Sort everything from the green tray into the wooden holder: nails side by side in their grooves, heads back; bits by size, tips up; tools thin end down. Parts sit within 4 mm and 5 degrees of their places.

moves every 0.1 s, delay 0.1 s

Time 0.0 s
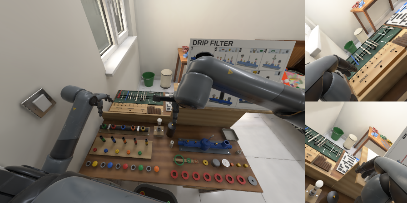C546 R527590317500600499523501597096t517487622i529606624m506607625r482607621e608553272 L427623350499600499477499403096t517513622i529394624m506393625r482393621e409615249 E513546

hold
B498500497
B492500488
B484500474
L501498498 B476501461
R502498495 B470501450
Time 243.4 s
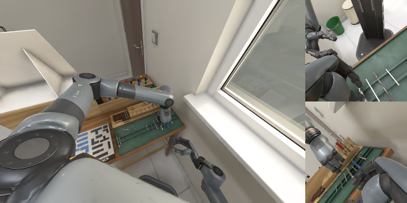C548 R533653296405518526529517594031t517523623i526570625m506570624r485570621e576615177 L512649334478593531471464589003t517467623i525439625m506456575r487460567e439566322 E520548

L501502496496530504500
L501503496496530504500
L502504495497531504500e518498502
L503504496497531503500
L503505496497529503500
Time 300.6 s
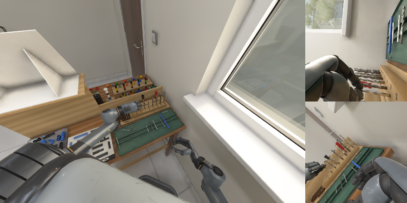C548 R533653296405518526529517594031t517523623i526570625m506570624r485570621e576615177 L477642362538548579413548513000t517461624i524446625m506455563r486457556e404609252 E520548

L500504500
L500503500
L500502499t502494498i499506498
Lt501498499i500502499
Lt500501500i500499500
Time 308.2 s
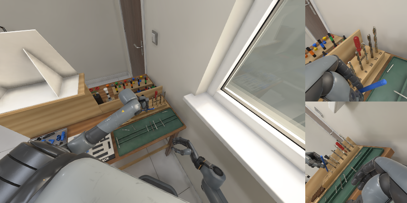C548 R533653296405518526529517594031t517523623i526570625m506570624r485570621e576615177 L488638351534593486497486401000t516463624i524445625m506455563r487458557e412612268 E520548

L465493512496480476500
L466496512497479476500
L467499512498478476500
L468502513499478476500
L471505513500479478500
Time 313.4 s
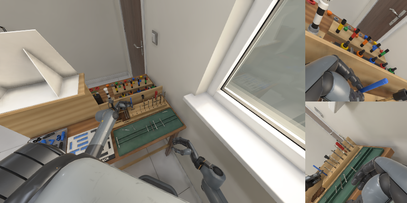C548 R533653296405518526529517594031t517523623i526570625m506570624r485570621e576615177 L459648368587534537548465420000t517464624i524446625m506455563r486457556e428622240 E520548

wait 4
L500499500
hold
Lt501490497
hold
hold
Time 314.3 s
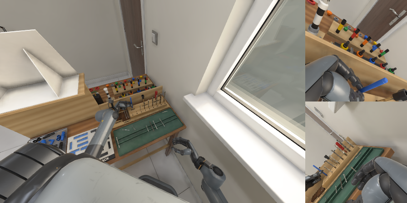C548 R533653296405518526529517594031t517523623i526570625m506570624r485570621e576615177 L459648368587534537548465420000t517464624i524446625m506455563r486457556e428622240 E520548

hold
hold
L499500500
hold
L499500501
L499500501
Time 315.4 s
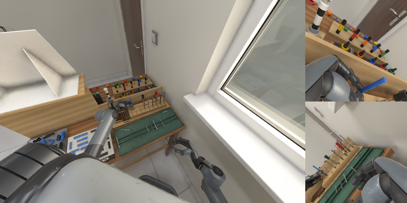C548 R533653296405518526529517594031t517523623i526570625m506570624r485570621e576615177 L459648369587534537548465420000t516464624i524446625m506455563r486457556e428622241 E520548

Lt500502500i500499500
Lt500503500i500498500
Lt500506500i501493500m500500502r500501502
Lt501506500i501492500m500501506r500501505
Lt501504500m500500506r500501506
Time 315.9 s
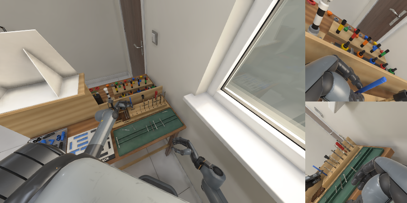C548 R533653296405518526529517594031t517523623i526570625m506570624r485570621e576615177 L459648369587534537548465420002t516467624i524443625m506455563r486457556e428622241 E520548

Lm500500506r500501505
Lm500500506r500501505
Lr500501504
Lm500501504r500501504
Lt500499500
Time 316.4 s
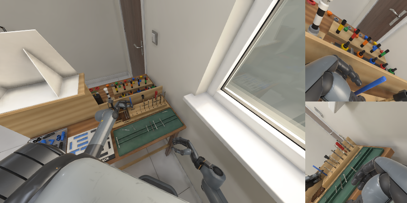C548 R533653296405518526529517594031t517523623i526570625m506570624r485570621e576615177 L459648369587534537548465420010t517472624i525436625m506456572r487459564e428622241 E520548

Lm500500501
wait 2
L496497495
L492493490t500496500i500504500
L492488480501502501500t500495499i500504499r500500499
L496483472501505503500t500491498i499508498m500500497r500500497
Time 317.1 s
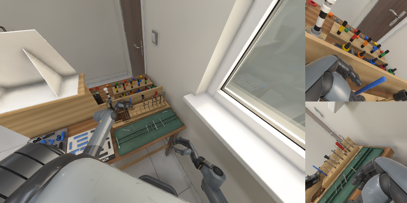C548 R533653296405518526529517594031t517523623i526570625m506570624r485570621e576615177 L457647366586534537548465420008t517471624i525436625m506456575r487460567e427621238 E520548

L508483471502514509500t500498499i500502499m500500501r500500499
L521485474504523515500t500496499i499504499m500500499
L528489479506526519500t500503501i500498501m500500502r500500502
L530493482507526520500t500499500i500501500m500500499r500500501
L531495484508525521500t501495499i500504499m500500497r500500498
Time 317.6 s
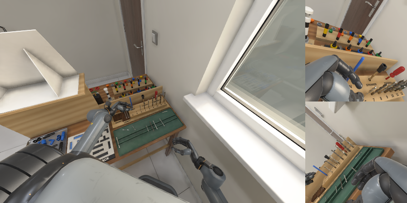C548 R533653296405517526529517594031t517523623i526570625m506570624r485570621e577615178 L463639352585551514528478407000t517464623i524443624m506456574r487460566e413614233 E520548

L532496485510525522500t500502501i500499501m500500501r500500501
L533498486511524522500t500503501r500500501
L532501487511524522500m500500502
L532503489511524522500
L531505489511524521500
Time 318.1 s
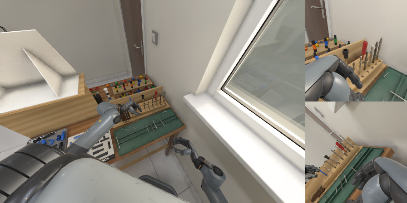C548 R533653296405517526529517594031t517523623i526570625m506570624r485570621e576615178 L480639343558581492486500401001t517466624i525441625m506456575r487460567e404609245 E520548

L530509489511524520500
L528512489511525519500
L525515491511525516500
L520519492510524513500
L513521494509520510500
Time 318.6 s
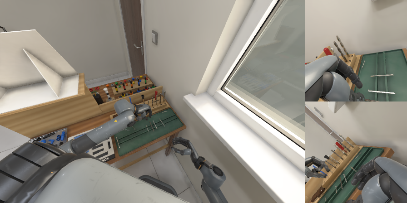C548 R533653296405518526529517594031t517523623i526570625m506570624r485570621e576615177 L494645337520598493441506419002t517467624i525441625m506456575r487460567e403606262 E520548

L507520496507516507500
L503516498504510503500
L500511499502505501500
L499505500
hold
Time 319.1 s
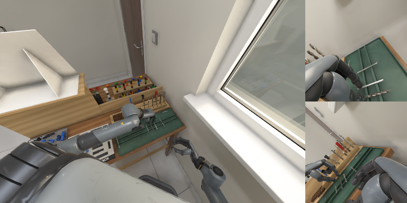C548 R533653296405518526529517594031t517523623i526570625m506570624r485570621e576615177 L497655335507600501422506438002t517467624i525441625m506456575r487460567e403605268 E520548

L500500500
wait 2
L501503498
L502507495
L503510492
L503511491
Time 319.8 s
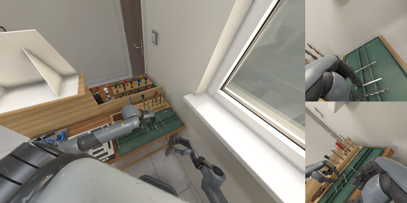C548 R533653296405518526529517594031t517523623i526570625m506570624r485570621e576615177 L498657334507600501422506438002t517467624i525441625m506456575r487460567e403605267 E520548

L502511494
L501510498
L500507500
L500505500
hold
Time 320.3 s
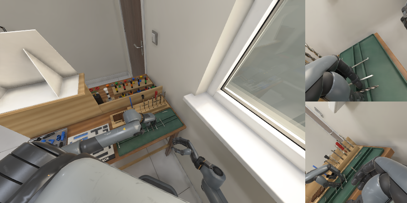C548 R533653296405518526529517594031t517523623i526570625m506570624r485570621e576615177 L499662332507600501422506438002t517467624i525441625m506456575r487460567e405607264 E520548

L500500500500499500500t500496500i500504500
L500499500500494500500t500494500i500506500
L500499499500488500500t500494500i500507500
L500500499500486500500t500494500i500506500
L500500499500487500500t500498499i500504498
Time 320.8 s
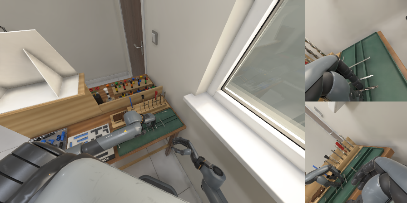C548 R533653296405518526529517594031t517523623i526570625m506570624r485570621e577615177 L499663332507600501428506431000t517463624i524445626m506456575r487460567e407610260 E520548

L499500500500492500500t501495498i500507497m500500498r500500498
Lt502494497i500506497m500500497r500500497
Lt502493498i500503498m500500497
Lm500500497r500500497
hold
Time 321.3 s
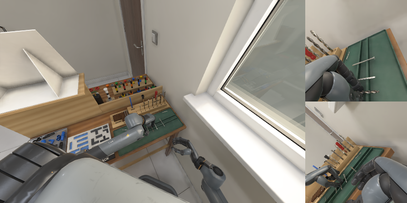C548 R533653296405518526529517594031t517523623i526570625m506570624r485570621e576615177 L498663332507600502437506422000t516464624i524449625m506456572r487460564e410614256 E520548

Lm500500497r500500497
L501500499
L502497496m500500497r500499498
L503493492501501500500
L504489488502508501500
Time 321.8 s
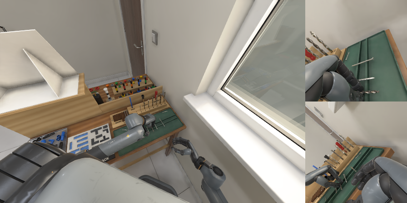C548 R533653296405518526529517594031t517523623i526570625m506570624r485570621e576615177 L499662330507600502437506423000t516464624i524449625m506456568r487459560e411614255 E520548

L505486485502516502500
L504486484503524502500
L502489485504530502500
L501491487504531503500
L500492488504531503500
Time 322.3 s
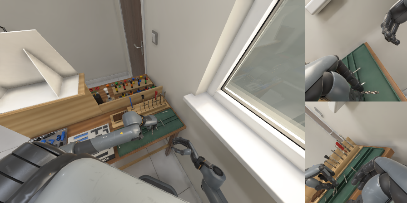C548 R533653296405518526529517594031t517523623i526570625m506570624r485570621e577615178 L501655323505600506412507454000t516464624i524449625m506456567r487459560e401605263 E520548

L499493489503531503500
L499494490502531504500
L499494491502530505500
L498495492501530505500
L498496492501530505500
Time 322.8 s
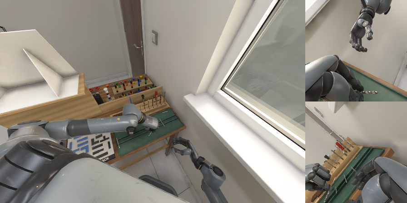C548 R533653296405518526529517594031t517523623i526570625m506570624r485570621e576615177 L500652317502599510400501510000t516464624i524449625m506456567r487459560e395586282 E520548

L498496493500530505500
L497497493499530505500t504492498i500501499r500500499
L497497493499531505500
L497497493499531506500
L497498493498532506500
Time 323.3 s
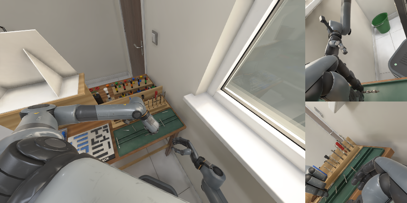C548 R533653296405518526529517594031t517523623i526570625m506570624r485570621e576615177 L499650313499599510422493562000t517464624i524449625m506456567r487459559e401580295 E520548

L497498494497532505500
L496499494496532505500
L495499495496533505500
L495500495496533505500
L494500495495533504500
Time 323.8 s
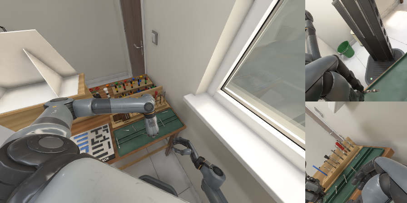C548 R533653296405518526529517594031t517523623i526570625m506570624r485570621e576615177 L496649309495600506474493596000t517464624i524449625m506456567r487459559e412581305 E520548

L494500495494533503500
L493501495494532502500
L492502496495532502500
L490503497494533501500e518490513
L488505500494531500500e515480516
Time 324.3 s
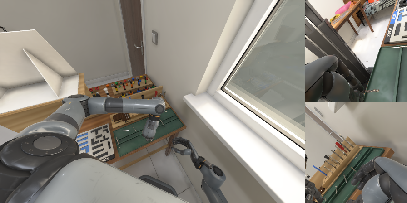C548 R533653296405518526529517594031t517523623i526570625m506570624r485570621e576615177 L492650306493600499535504594000t517464624i524449625m506456567r487459559e424583311 E520548

L481514513497519500500e504485509
L476521525499507500500e494495500
L482520530e498501499
L492515529e506502501
L499509522
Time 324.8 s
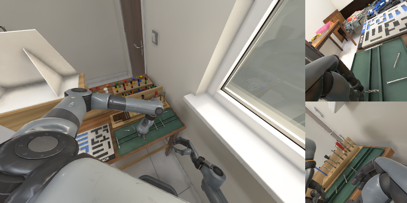C548 R533653296405518526529517594031t517523623i526570625m506570624r485570621e577615177 L483657315493600495556508582000t517464624i524449625m506456567r487459559e427578315 E520548

L501504513t502492498i500502499
L501502506
hold
hold
hold
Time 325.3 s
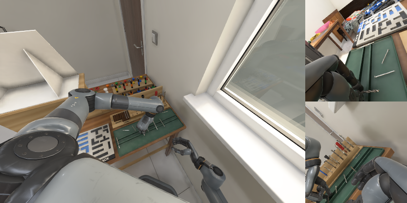C548 R533653296405518526529517594031t517523623i526570625m506570624r485570621e576615178 L483661322493600496556508582000t516464624i524449625m506456567r487459559e429579315 E520548

L500501500
L500502500
L500504499
L500504499
L500503500
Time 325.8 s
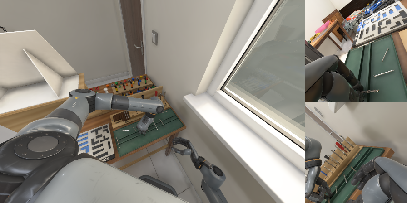C548 R533653296405518526529517594031t517523623i526570625m506570624r485570621e576615178 L483662322493600496556507582000t516464624i524449625m506456567r487459559e429579315 E520548

L500502500t501494498i500501499
Lt501498499i500501500
Lt500501500i500499500
Lt500501500i500498500
Lt500502500i500498500
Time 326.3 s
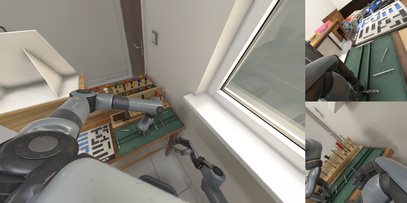C548 R533653296405518526529517594031t517523623i526570625m506570624r485570621e576615178 L483663322493600496556507582000t516465624i524448625m506456567r487459559e430580315 E520548

Lt501502500i500496501
Lt501505500i501490501m500500501r500500501
Lt502506500i501488500m500500504r500501504
Lt502506500i501487500m500500506r500501505
Li501493500m500500506r500501505
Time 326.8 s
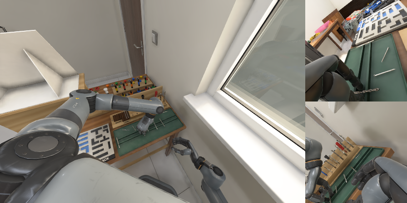C548 R533653296405518526529517594031t517523623i526570625m506570624r485570621e576615178 L483663322493600496556507582003t516469624i524442626m506456569r487459562e430580315 E520548

Li500500499r500500504
Lt501499500m500500502
Lt501495499i500505498
Lt500493499i499506498m500500497r500500498
Lt500494499r500500497
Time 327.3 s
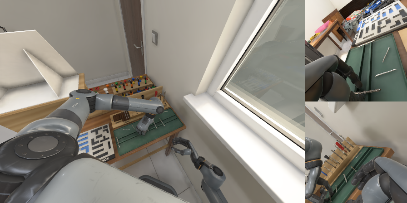C548 R533653296405518526529517594031t517523623i526570625m506570624r485570621e576615178 L483663322493600496556507582003t517468623i525442624m506456574r487460566e430580315 E520548

hold
Lt500502501i501496502m500500503r500500502
Lt500501500i500498500m500500503r500500502
Lt500498500i500501500m500500499r500500499
Lt500502501i500498501m500500501r500500501
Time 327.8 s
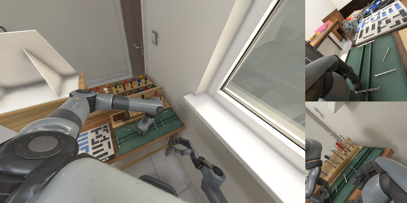C548 R533653296405518526529517594031t517523623i526570625m506570624r485570621e576615178 L483663322493600496556507582000t517465623i524443624m506456574r487460566e430580315 E520548

Lt500502501i500497501
hold
hold
L500495500
L500489500500498500500
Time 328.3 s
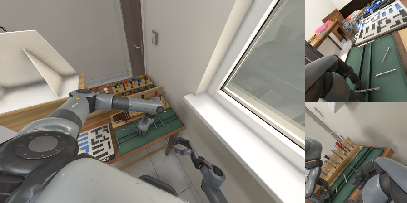C548 R533653296405518526529517594031t517523623i526570625m506570624r485570621e576615178 L483662322493600496556508582002t517467624i525441625m506456575r487460566e430580315 E520548

L501486500501491501500
L501487500503483502500
L500489501504476504500
L500490501504471504500
L500492502503469505500
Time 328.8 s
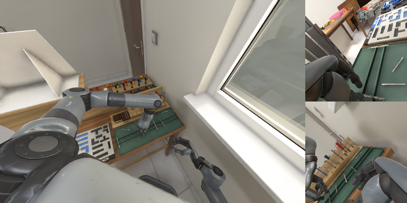C548 R533653296405517526529517594031t517523623i526570625m506570624r485570621e576615178 L483656322490600498535505593002t517467624i525440625m506456575r487460566e426577315 E520548

L500494502503469505500
L499495502502469505500e486493496
L499495503501469506500
L500497503500469506500
L499498503499469506500
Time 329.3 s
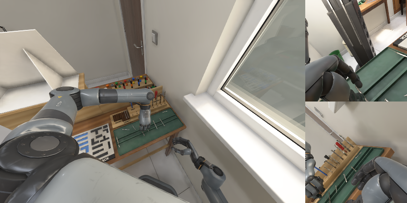C548 R533653296405517526529517594031t517523623i526570625m506570624r485570621e577615177 L483652323480598494471500596002t517467624i525440625m506456575r487460566e418574312 E520548

L498498504498469506500
L498499504497469505500
L498500504496469505500
L498500504496469505500e486493492
L498500504495469505500e486491492
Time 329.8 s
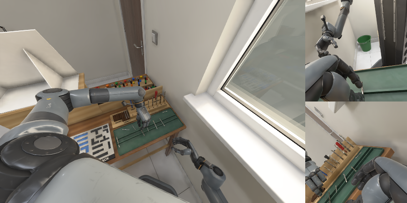C548 R533653296405518526529517594031t517523623i526570625m506570624r485570621e577615177 L482652325478595476422498563002t517467624i525440625m506456575r487460566e411572308 E520548

L498501504494469505500e486493491
L497502504493468504500e485494489
L497502503493468503500e484492488
L496502503493469503500
L496503503492469502500
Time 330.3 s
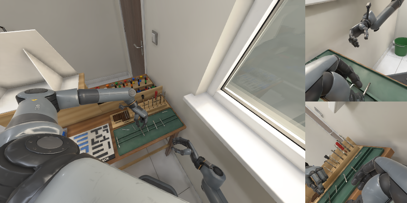C548 R533653296405518526529517594031t517523623i526570625m506570624r485570621e577615177 L481652326492589455400495508002t517467624i525440625m506456575r487460566e403568303 E520548

L497504503492469501500
L496504503492470501500
L496505502492471500500
L496505501493472500500
L497505501495476500500
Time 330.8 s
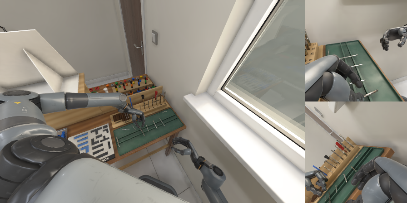C548 R533653296405518526529517594031t517523623i526570625m506570624r485570621e577615177 L480654328516582445409490459002t517467624i525440625m506456575r487460566e396564296 E520548

L498504501496482499500
L499504500497488499500
L499503500499493500500
hold
hold
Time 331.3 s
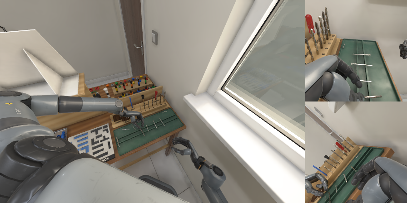C548 R533653296405518526529517594031t517523623i526570625m506570624r485570621e577615177 L479656328534578447427487433002t517467624i525440625m506456575r487460566e392561292 E520548

L501504497500499500500
L502508495500498499500e501502501
L503510493500496499500
L503510493500495500500
L502511494
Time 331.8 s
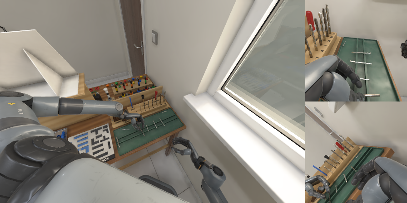C548 R533653296405518526529517594031t517523623i526570625m506570624r485570621e576615177 L480659326537577449430487430002t517467624i525440625m506456575r487460566e393562292 E520548

L501510498500499500500
L500508500
L499505500
hold
L500500500500499501500t500496500i500502500
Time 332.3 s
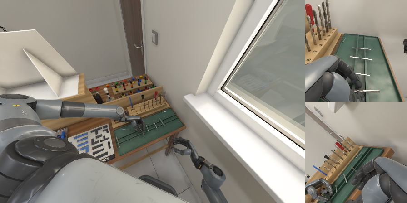C548 R533653296405518526529517594031t517523623i526570625m506570624r485570621e576615177 L481664325538577449431487429002t517467624i525440625m506456575r487460566e393564292 E520548

L500500500498495504500t500494500i500504500
L500500500496491507500i500505500
L499500500496489507500t500495500i500505500
L499500500496489506500t500495500i500505500
L499499500497493504500t501496499i500503499
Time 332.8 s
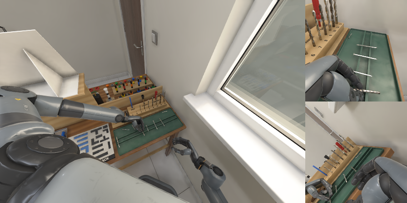C548 R533653296405517526529517594031t517523623i526570625m506570624r485570621e576615178 L480664325537578450442477421000t517462624i524445625m506456575r487460566e394559295 E520548

Lt501495498i500505498m500500497r500500497
L500500500t501496498i500503498
Lm500500497r500500497
Lm500500497r500500498
Lt501497499m500500497r500499498
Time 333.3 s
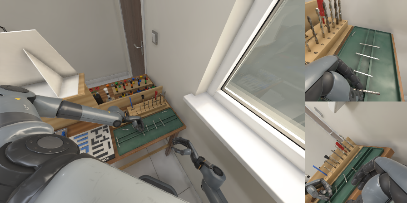C548 R533653296405517526529517594031t517523623i526570625m506570624r485570621e576615178 L480663325537578450446474420000t517461624i524445625m506456572r487460563e394558295 E520548

hold
L500497500
L500493500
L501488500503501502500
L501485499506502504500
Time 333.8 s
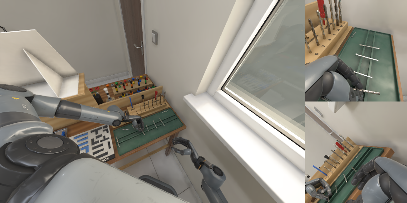C548 R533653296405518526529517594031t517523623i526570625m506570624r485570621e576615177 L480661325537579451446475420000t517461623i524445625m506456569r487459562e394557295 E520548

L499482500509503505500
L499479502511504506500
L498478505514504508500
L498479507517505509500
L497481509520507509500
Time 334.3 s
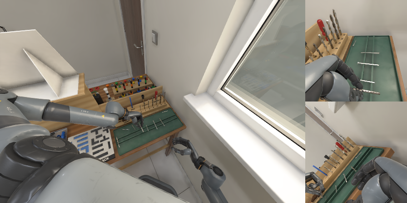C548 R533653296405517526529517594031t517523623i526570625m506570624r485570621e576615177 L479651327523591467443485419000t517461623i524445625m506456569r487459562e389554288 E520548

L496482510521507510500
L496485511521507509500
L496487512522507508500
L495490512522507508500
L495492512522507507500
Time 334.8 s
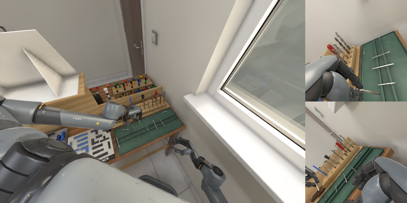C548 R533653296405517526529517594031t517523623i526570625m506570624r485570621e576615177 L477643333506600500435504424000t517461623i524445625m506456569r487459562e387552284 E520548

L495494513522507506500
L494496514522507506500e498508496
Re501500500 L494498514522506505500e498510496
L495499514521506504500
L495501515521506503500
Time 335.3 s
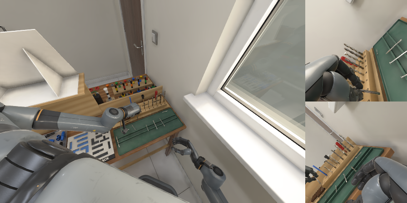C548 R533653296405517526529517594031t517523623i526570625m506570624r485570621e577615177 L473640343496590544424526441000t517461623i524445625m506456569r487459562e385555281 E520548

L495503516521506503500
L495504516520506503500
L495505516518505502500
L496506515515504501500
L497506514511503501500
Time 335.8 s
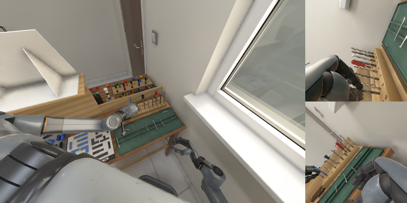C548 R533653296405518526529517594031t517523623i526570625m506570624r485570621e577615177 L470641353498568573417540461000t517461623i524445625m506456569r487459562e385566277 E520548

L498505513506502501500
L499504511
L500502506
L500500501500500500500
hold
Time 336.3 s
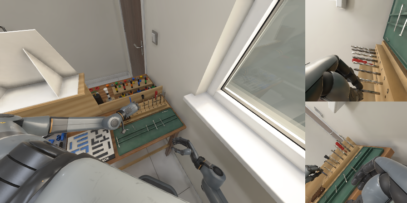C548 R533653296405518526529517594031t517523623i526570625m506570624r485570621e577615177 L470643358500562578416542466000t517461623i524445625m506456569r487459562e386571278 E520548

hold
L500500500
hold
L500501500
L500502500
L499502500
L498502500
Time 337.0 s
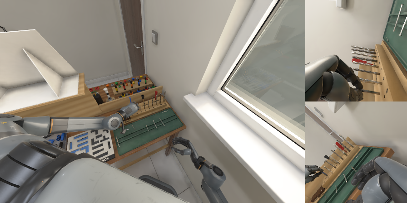C548 R533653296405518526529517594031t517523623i526570625m506570624r485570621e577615177 L469644358500562578416542466000t517461623i524445625m506456569r487459562e387571278 E520548

L498503500
L499503500
L500503500
L500502500
L500502500
